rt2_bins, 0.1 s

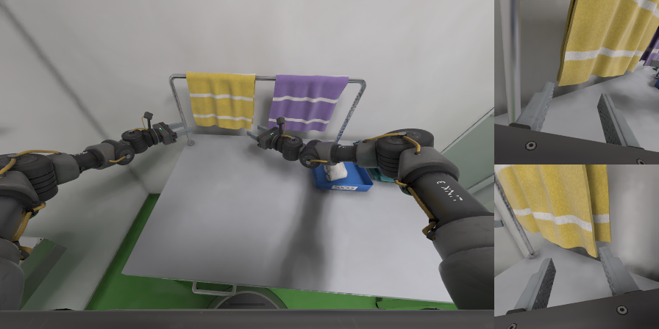R 752 -35 962, 75 65 -14, 66 -75 0, 55. L 771 283 967, 68 -72 -14, -73 -68 0, 55. Base. Head 0 47. Camera 130 0 1405, 68 0 -73, 0 -100 0

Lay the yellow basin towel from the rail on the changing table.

0 132 131 127 128 128 128 128 132 124 128 128 128 128 128 128 128 128 128 128
